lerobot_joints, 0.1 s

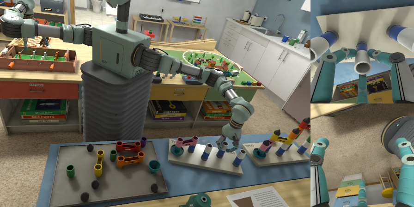R joints 96 24 74 115 36 124 -95, 164 -587 249, 0 0 -100, 0 100 0, 142, tips 0 -82 147, 71 41 147, -71 41 147. L joints 102 129 -102 89 -130 105 -112, 40 719 90, 0 0 -100, 77 -64 0, 29, tips 0 22 145, 19 -11 145, -21 -11 145. Torso joints 327. Base. Camera 906 669 777, -76 -33 -55, -50 85 17
{"right_j1.pos": 95.8, "right_j2.pos": 24.5, "right_j3.pos": 74.1, "right_j4.pos": 115.3, "right_j5.pos": 36.0, "right_j6.pos": 124.1, "right_j7.pos": -94.8, "right_grip.pos": 100, "right_thumb_x.pos": 0.0, "right_thumb_y.pos": -81.8, "right_thumb_z.pos": 146.7, "right_index_x.pos": 70.7, "right_index_y.pos": 40.8, "right_index_z.pos": 146.7, "right_middle_x.pos": -70.7, "right_middle_y.pos": 40.8, "right_middle_z.pos": 146.7, "left_j1.pos": 101.7, "left_j2.pos": 128.6, "left_j3.pos": -101.9, "left_j4.pos": 88.8, "left_j5.pos": -130.5, "left_j6.pos": 105.2, "left_j7.pos": -111.7, "left_grip.pos": 20, "left_thumb_x.pos": 0.0, "left_thumb_y.pos": 21.5, "left_thumb_z.pos": 145.2, "left_index_x.pos": 18.9, "left_index_y.pos": -10.9, "left_index_z.pos": 145.0, "left_middle_x.pos": -20.8, "left_middle_y.pos": -10.9, "left_middle_z.pos": 145.0, "t1.pos": 327.4, "forward.pos": 0.0, "left.pos": 0.0, "turn_left.pos": 0.0}

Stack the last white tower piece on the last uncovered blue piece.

{"right_j1.pos": 95.8, "right_j2.pos": 24.6, "right_j3.pos": 74.1, "right_j4.pos": 115.3, "right_j5.pos": 36.1, "right_j6.pos": 124.1, "right_j7.pos": -94.8, "right_grip.pos": 100, "right_thumb_x.pos": 0.0, "right_thumb_y.pos": -81.8, "right_thumb_z.pos": 146.7, "right_index_x.pos": 70.7, "right_index_y.pos": 40.8, "right_index_z.pos": 146.8, "right_middle_x.pos": -70.7, "right_middle_y.pos": 40.8, "right_middle_z.pos": 146.8, "left_j1.pos": 101.3, "left_j2.pos": 128.7, "left_j3.pos": -101.4, "left_j4.pos": 89.1, "left_j5.pos": -130.3, "left_j6.pos": 105.4, "left_j7.pos": -111.7, "left_grip.pos": 22, "left_thumb_x.pos": 0.0, "left_thumb_y.pos": 23.5, "left_thumb_z.pos": 145.1, "left_index_x.pos": 20.2, "left_index_y.pos": -11.5, "left_index_z.pos": 144.7, "left_middle_x.pos": -22.0, "left_middle_y.pos": -11.5, "left_middle_z.pos": 144.6, "t1.pos": 327.5, "forward.pos": -0.1, "left.pos": 0.1, "turn_left.pos": 0.0}
